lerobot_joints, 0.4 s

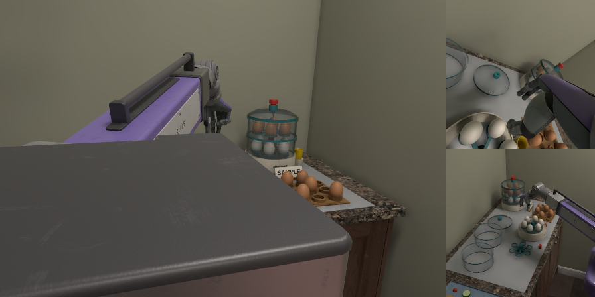R joints 27 101 82 -5 -60 7, 654 -311 199, 6 -6 -100, 83 -55 8, 52, tips 15 14 122, 24 81 123, 7 81 123, -8 32 78, -18 32 70. Torso joints 698. Base. Camera -322 -40 440, 92 -29 -27, -29 -96 3
{"j1.pos": 27.2, "j2.pos": 100.8, "j3.pos": 81.5, "j4.pos": -5.4, "j5.pos": -59.5, "j6.pos": 6.7, "grip.pos": 56, "thumb_x.pos": 14.9, "thumb_y.pos": 14.0, "thumb_z.pos": 122.2, "index_x.pos": 23.8, "index_y.pos": 81.0, "index_z.pos": 123.2, "middle_x.pos": 6.7, "middle_y.pos": 81.2, "middle_z.pos": 123.2, "ring_x.pos": -8.3, "ring_y.pos": 31.7, "ring_z.pos": 77.9, "little_x.pos": -18.1, "little_y.pos": 32.5, "little_z.pos": 70.2, "t1.pos": 698.2, "forward.pos": 0.0, "left.pos": 0.0, "turn_left.pos": 0.0}

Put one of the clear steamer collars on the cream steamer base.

{"j1.pos": 24.9, "j2.pos": 99.9, "j3.pos": 52.3, "j4.pos": 8.4, "j5.pos": -54.4, "j6.pos": -11.7, "grip.pos": 56, "thumb_x.pos": 14.9, "thumb_y.pos": 13.2, "thumb_z.pos": 122.2, "index_x.pos": 23.8, "index_y.pos": 81.8, "index_z.pos": 123.2, "middle_x.pos": 6.6, "middle_y.pos": 81.3, "middle_z.pos": 123.2, "ring_x.pos": -8.3, "ring_y.pos": 31.5, "ring_z.pos": 77.3, "little_x.pos": -17.8, "little_y.pos": 32.8, "little_z.pos": 70.7, "t1.pos": 698.2, "forward.pos": 0.0, "left.pos": 0.0, "turn_left.pos": 0.0}
